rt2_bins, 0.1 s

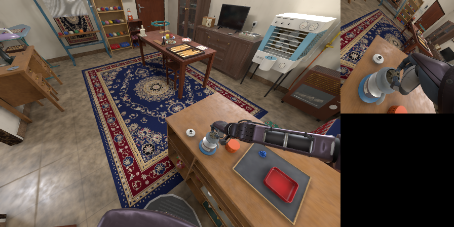R 498 -91 151, 4 3 -100, 81 59 5, 3, tips 15 27 91, 16 48 93, 5 38 53, -9 36 47, -18 35 43. Base. Camera 127 23 667, 63 22 -75, 33 -95 0

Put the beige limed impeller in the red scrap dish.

0 128 128 129 128 128 128 253 128 128 128 128 128 128 128 128 128 128 128 128 128 128 128 128 128 128
